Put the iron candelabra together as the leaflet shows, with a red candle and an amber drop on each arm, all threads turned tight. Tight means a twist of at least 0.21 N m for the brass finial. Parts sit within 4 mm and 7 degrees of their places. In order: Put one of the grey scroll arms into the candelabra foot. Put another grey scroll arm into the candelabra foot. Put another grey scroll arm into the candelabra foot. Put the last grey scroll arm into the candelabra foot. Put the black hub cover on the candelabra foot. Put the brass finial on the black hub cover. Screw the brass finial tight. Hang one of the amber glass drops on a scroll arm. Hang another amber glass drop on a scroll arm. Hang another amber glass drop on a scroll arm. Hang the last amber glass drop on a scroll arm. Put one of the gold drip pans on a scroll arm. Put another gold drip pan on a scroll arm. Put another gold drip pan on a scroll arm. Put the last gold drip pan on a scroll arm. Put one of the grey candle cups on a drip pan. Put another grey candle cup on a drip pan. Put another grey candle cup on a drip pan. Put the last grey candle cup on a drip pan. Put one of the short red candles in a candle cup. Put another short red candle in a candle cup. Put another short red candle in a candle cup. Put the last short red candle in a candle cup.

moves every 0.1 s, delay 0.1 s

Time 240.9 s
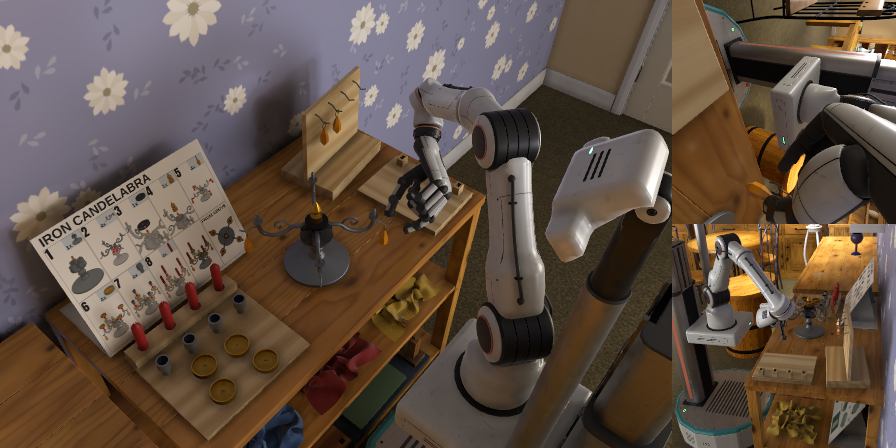C547 R542764499435558450569518430020t522537676i522596678m509561605r486557594l470555585e578673460

R491482512518479490500
R490483512519479491500
R489483513519479491500
R488484514520479492500
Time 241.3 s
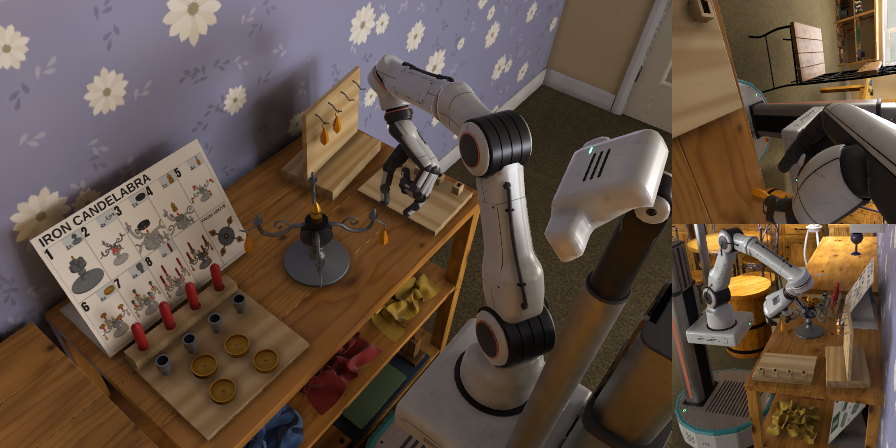C547 R540757506466581453592520466020t522537676i522596678m509561605r486557594l470555585e571669452

R487484516520478493500
R488484516520478494500
R487484518521477495500
R486485519521477496500
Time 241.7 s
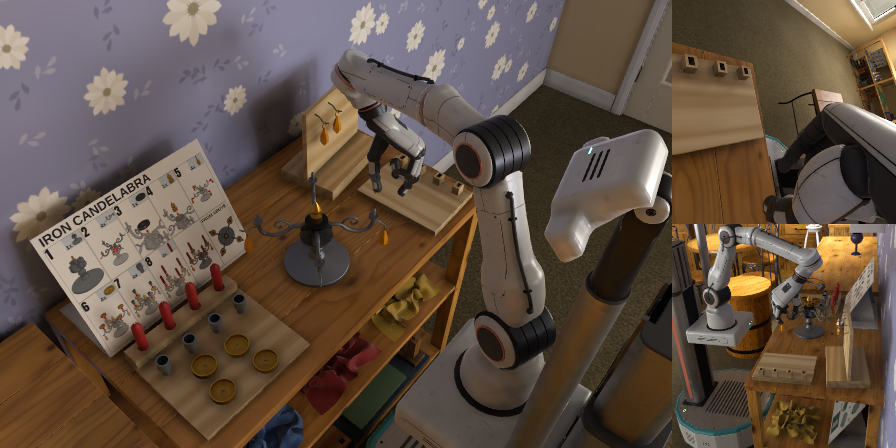C547 R536751515488595472599514505020t522537676i522596678m509561605r486557594l470555585e567665443

R486486520520477497500
R486487522520476498500
R485487524520476499500
R485488526520476500500
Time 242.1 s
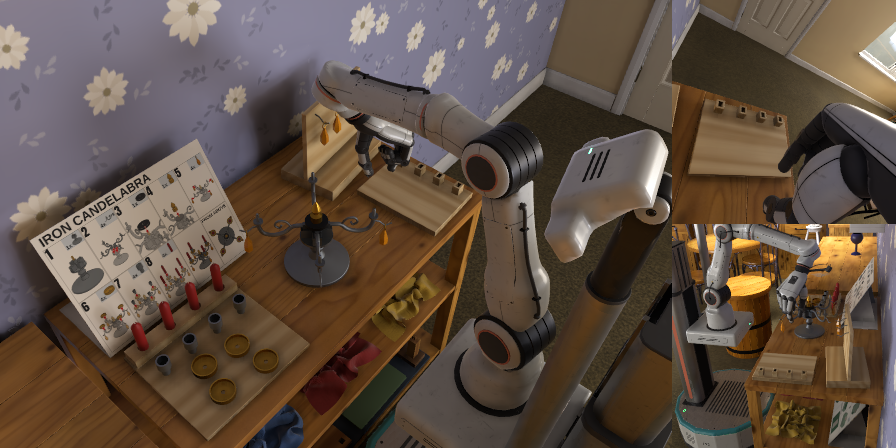C547 R530745526499600498590502543020t522537676i522596678m509561605r486557594l470555585e568661432

R484489528519475500500
R483490529517474501500
R483491531517474502500
R483493532516475503500
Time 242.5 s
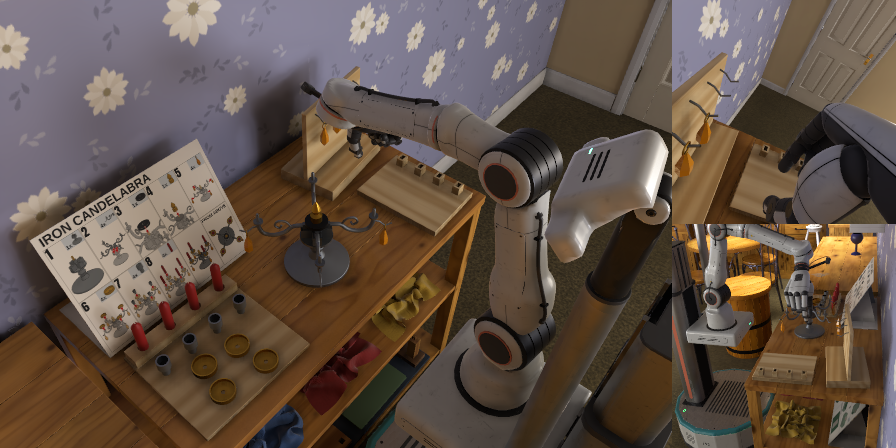C547 R522740541495597523567487573020t522537676i522596678m509561605r486557594l470555585e573659425

R482494534514476503500
R483497535512477502500
R483500535511478502500
R484504530509482502500
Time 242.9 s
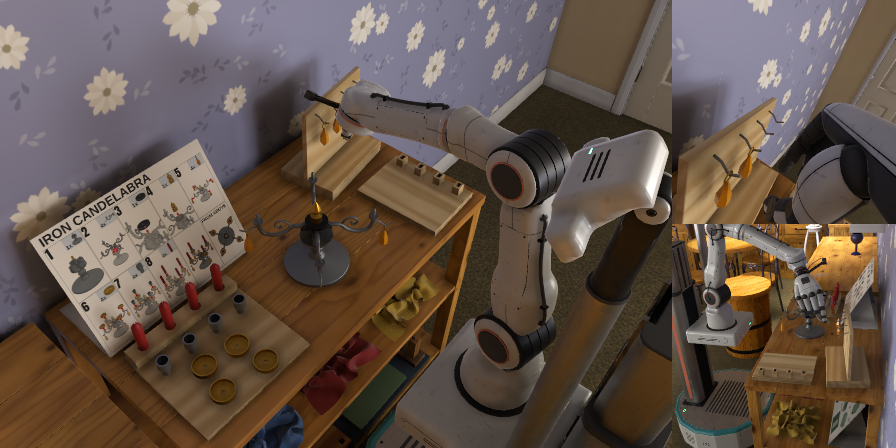C547 R514738555484592535542474587020t522537676i522596678m509561605r486557594l470555585e576658424

R489507522506489502500
R494508513503495502500
hold
R502501501501500501500
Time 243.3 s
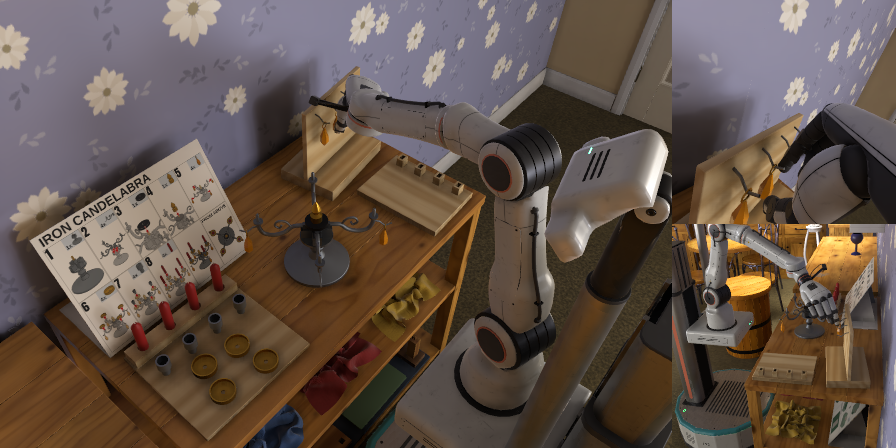C547 R507741565475589538524468591020t522537676i522596678m509561605r486557594l470555585e574660429

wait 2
R501499499
hold
R501498499
hold
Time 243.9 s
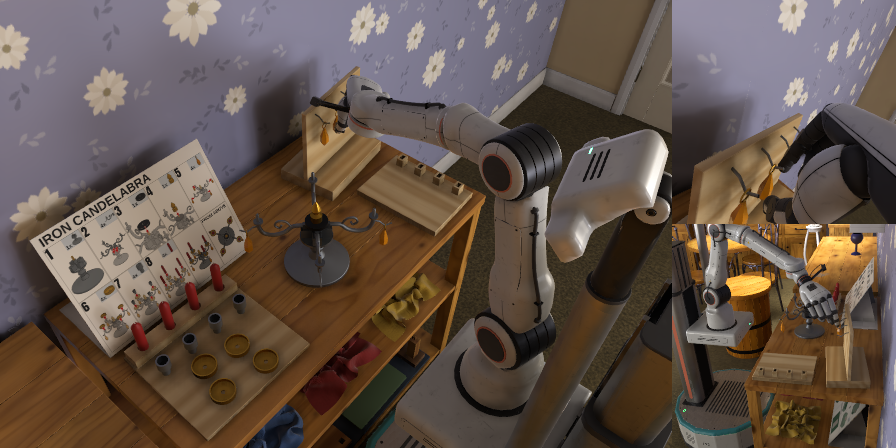C547 R508741565475589539525467591020t522537676i522596678m509561605r486557594l470555585e574660429

hold
hold
R499507503
R497514506
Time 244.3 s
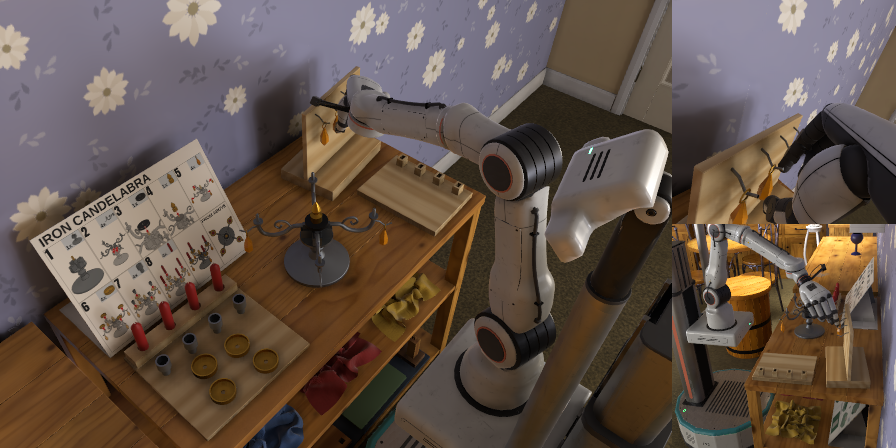C547 R508741565475589539525467591020t522537676i522596678m509561605r486557594l470555585e574659429

R496518508
R496516507
R497514506
R497511504
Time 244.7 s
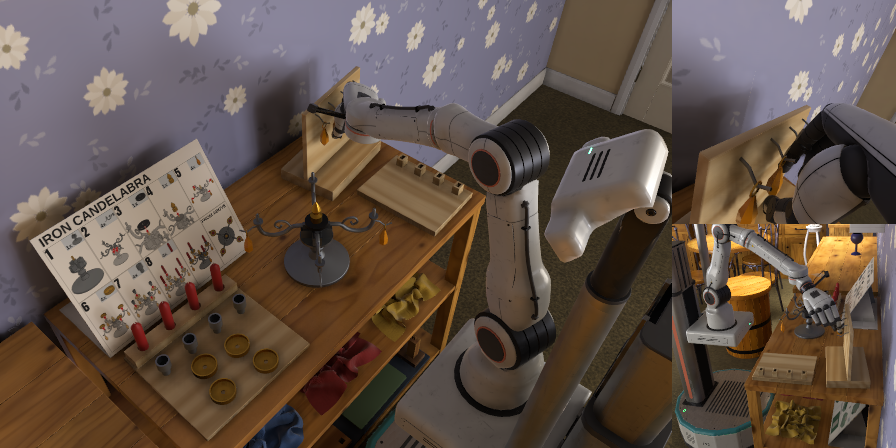C547 R506749569475589538525467591020t522537676i522596678m509561605r486557594l470555585e571661434

R499506502
R500500500
hold
Rt500502500i500496499
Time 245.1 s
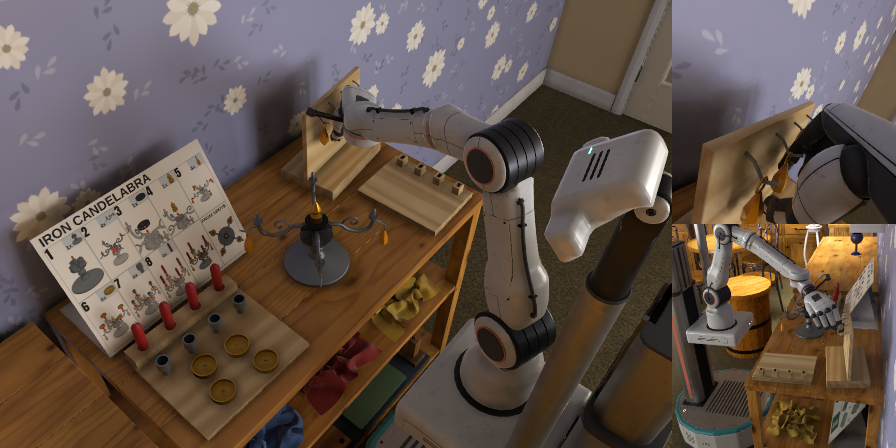C547 R505751570475589539525467591020t522537676i522596678m509561605r486557594l470555585e570662436

Rt500505500i500494499
hold
Rt500504500i500496500
Rt500503500i500497500
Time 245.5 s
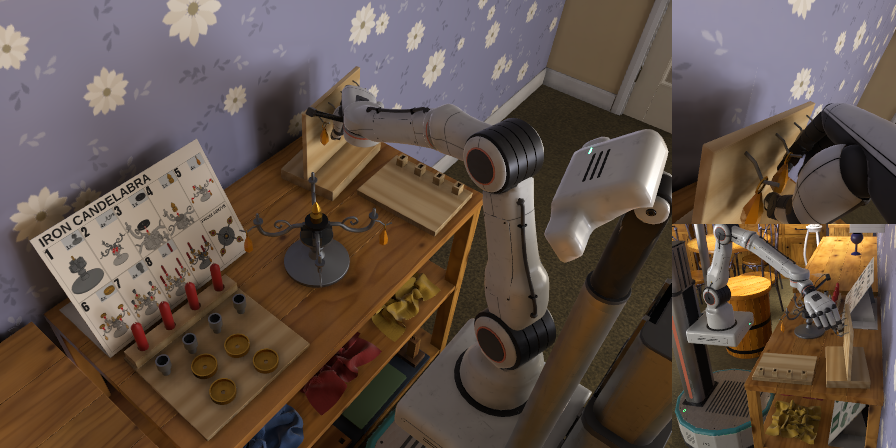C547 R505751570475589539525467591013t522542676i522591678m509561605r486557594l470555585e570662436

Rt500503500i500497500
Rt499504500i500496500
Rt499504500
Rt499504500i500496500
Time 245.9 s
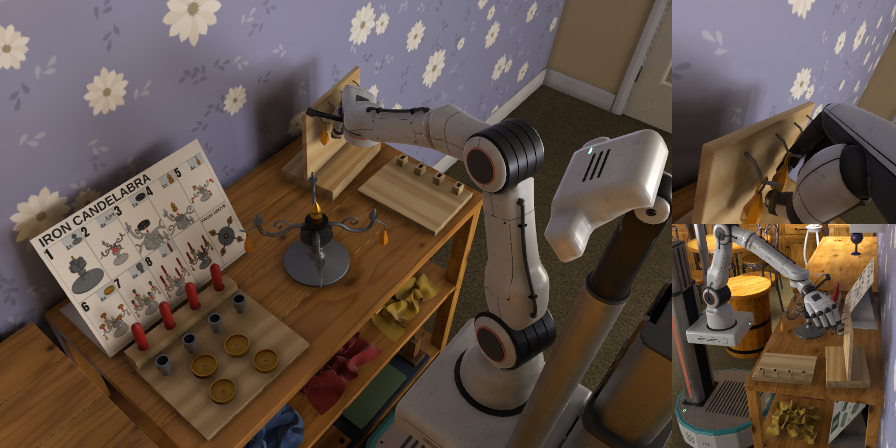C547 R505751570475589539525467591008t522545677i522588678m509561605r486557594l470555585e570662436

Rt500502499i500498499
Rt501505498i501495498m500500497r500500497l500501498
Rt501508497i501491497m500499495r500500496l501501496
Rt501509498i501492498m500500495r500500496
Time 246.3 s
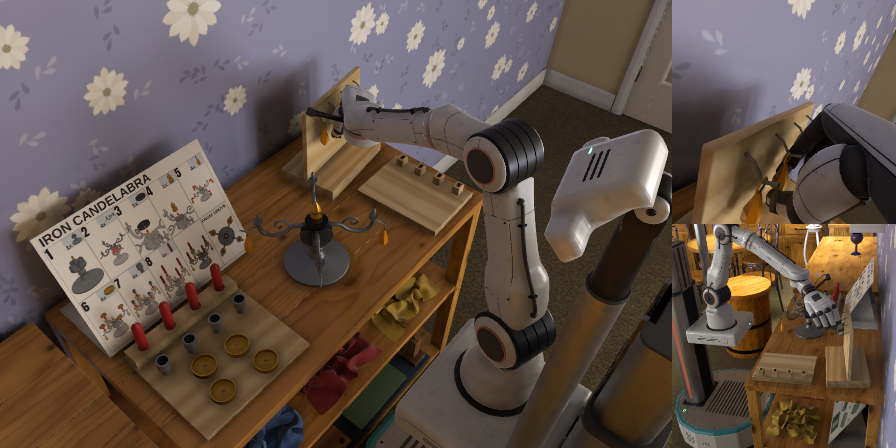C547 R505751570475589539525467591005t521547676i522585677m509562604r486558592l470556583e570662436

Rm500500495r500500496l501501496
Rm500500495r500500496l501501496
Rt501509498i501492498m500500496r500501496
Rm500500496r500501496l500501497
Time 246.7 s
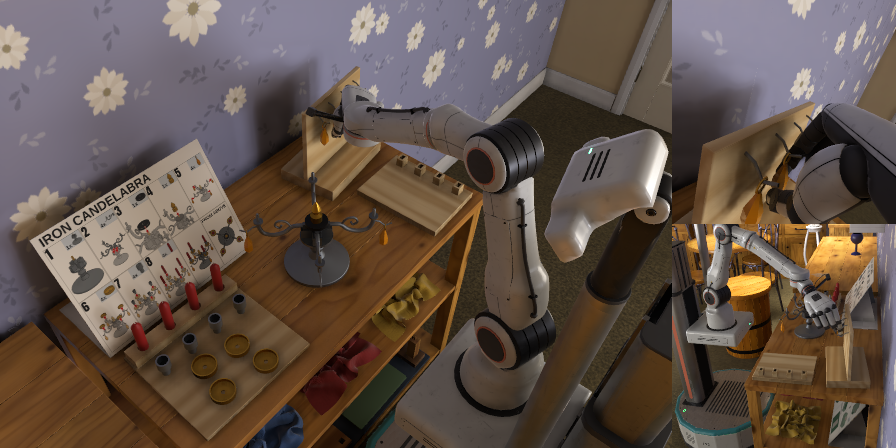C547 R505751570475589539525467591004t522548676i522585678m509562597r486558587l470557578e570662436

R501499499m500500496r499501496l500501497
R505494497m500500496r499501496l500501497
R510490494m500501496r499501497l500501497
R515487491
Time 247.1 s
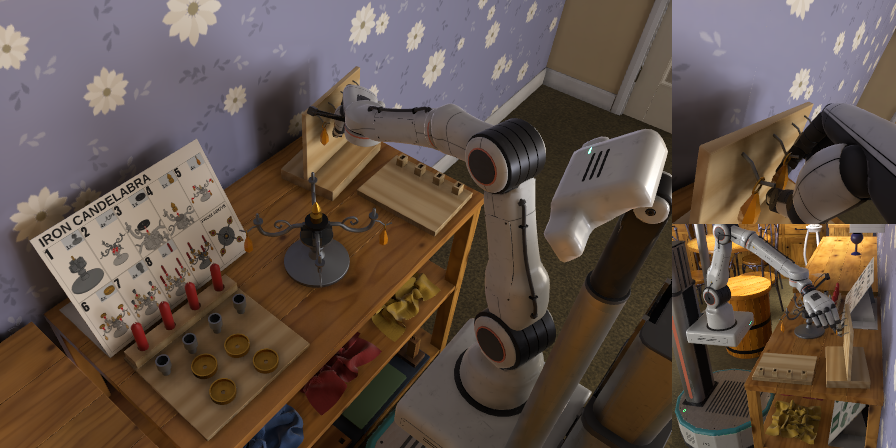C547 R506750570475589539525467591004t522548676i522585678m510562593r486558582l470558575e570662435

R516489488m499502498r500502498l500501499
R514489480500502500500
R511490470499503500500
R509489457498505500500
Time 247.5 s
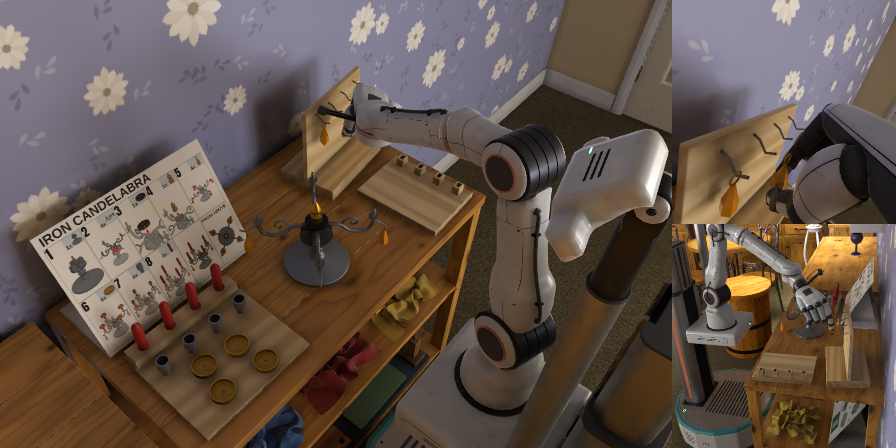C547 R512745562475589539526467591005t522548676i522585678m509564590r486560580l469560573e575659428

R508489446497506501500
R507489440496507501500
R507489438496508501500
R505492438495508501500
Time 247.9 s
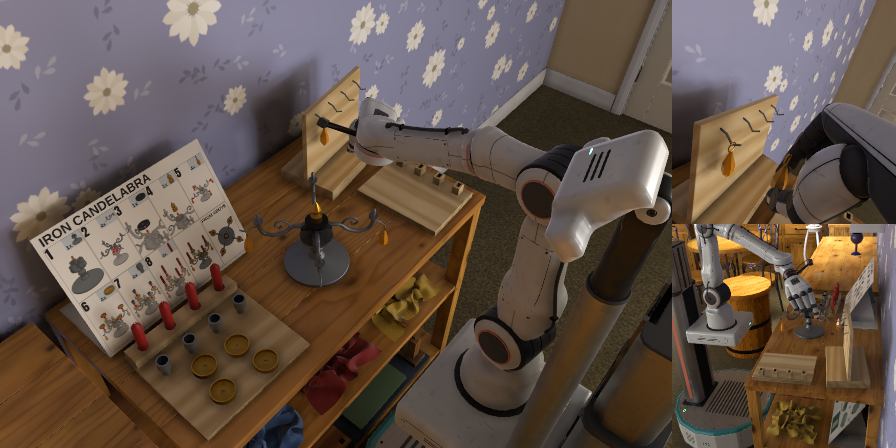C547 R515740542477589540534469589005t522548676i522585678m509564590r486560580l469560573e585656412

R504494439495508501500
R503496442495508501500
R502498446496507501500
R501501450496507500500
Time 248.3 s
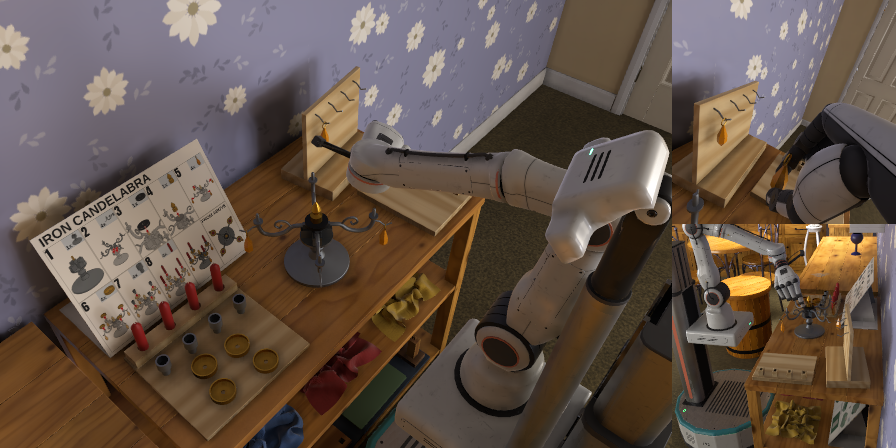C547 R517737513480590539548474584005t522548676i522585678m509564590r486560580l469560573e598657402

R500503453496507500500
R499505454496507500500
R498507456497507500500
R498510456497507499500
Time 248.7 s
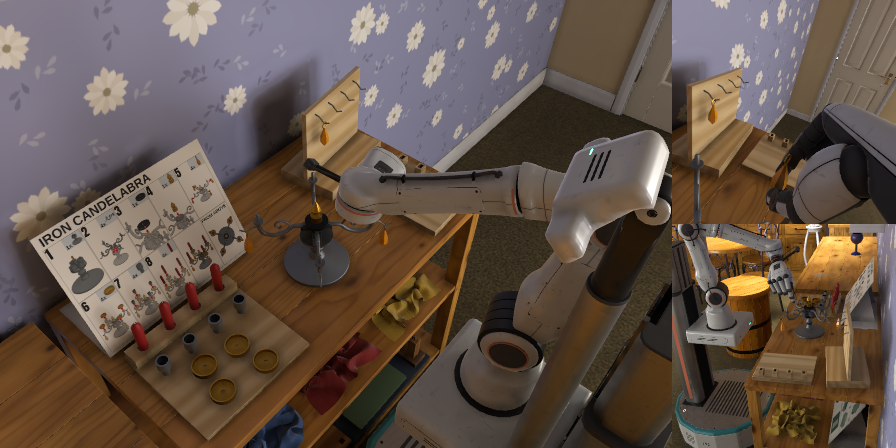C547 R517738492483590540557476578005t522548676i522585678m509564590r486560580l469560573e605658402

R497512457498507499500
R496514456498507499500
R495517455498507499500
R493521453499508498500
